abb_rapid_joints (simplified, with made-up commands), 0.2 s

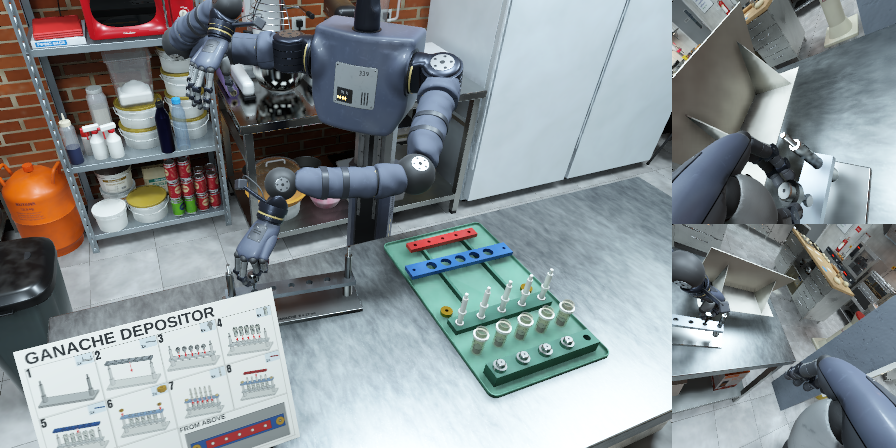R joints 87 73 -44 137 -92 103 -120, 379 -270 402, 0 0 -100, 100 0 0, 96, tips 15 -12 123, 21 106 124, 4 106 125, -13 107 122, -28 104 102. L joints 68 9 -73 70 36 -70 54, 665 -20 128, 0 0 -100, -99 12 0, 22, tips 16 -27 124, 23 -65 125, 6 -64 125, -10 -43 56, -22 -42 51. Torso joints 831. Base. Camera 1364 475 914, -74 -31 -60, -40 92 2
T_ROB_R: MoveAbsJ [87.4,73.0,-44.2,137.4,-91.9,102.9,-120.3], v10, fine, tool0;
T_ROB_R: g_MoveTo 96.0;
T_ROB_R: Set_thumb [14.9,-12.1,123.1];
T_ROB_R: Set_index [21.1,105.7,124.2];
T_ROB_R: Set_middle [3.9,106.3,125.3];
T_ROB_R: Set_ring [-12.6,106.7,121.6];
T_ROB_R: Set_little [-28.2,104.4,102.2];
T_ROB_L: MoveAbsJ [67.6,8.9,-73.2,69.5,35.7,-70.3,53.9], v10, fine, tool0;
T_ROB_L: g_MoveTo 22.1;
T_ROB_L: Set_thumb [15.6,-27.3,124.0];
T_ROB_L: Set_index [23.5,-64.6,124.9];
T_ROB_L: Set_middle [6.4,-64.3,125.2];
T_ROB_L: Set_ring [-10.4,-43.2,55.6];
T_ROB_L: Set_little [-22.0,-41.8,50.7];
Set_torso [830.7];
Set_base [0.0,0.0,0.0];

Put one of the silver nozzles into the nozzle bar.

T_ROB_R: Set_thumb [14.9,-12.0,123.1];
T_ROB_L: MoveAbsJ [67.3,8.8,-73.3,69.2,35.4,-69.8,53.9], v30, fine, tool0;
T_ROB_L: g_MoveTo 7.5;
T_ROB_L: Set_thumb [16.3,-41.3,120.5];
T_ROB_L: Set_index [22.4,-58.1,123.9];
T_ROB_L: Set_middle [6.1,-57.8,123.1];
T_ROB_L: Set_ring [-10.6,-43.5,55.3];
T_ROB_L: Set_little [-21.6,-41.7,50.7];
